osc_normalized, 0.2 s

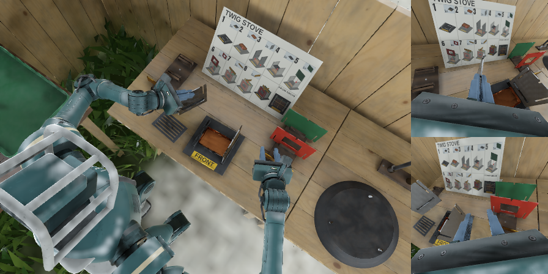R 552 -219 224, 63 53 -57, 65 -76 0, 34. L 505 123 206, 82 -20 -54, -25 -97 -2, 3. Base. Camera 227 -252 1122, 22 22 -95, 73 -68 1

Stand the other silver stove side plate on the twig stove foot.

[0.000, 0.000, 0.000, 0.000, 0.000, 0.000, 0.38, -0.063, -0.159, -0.025, -0.008, -0.015, 0.225, 0.99, 0.000, 0.000, 0.000]
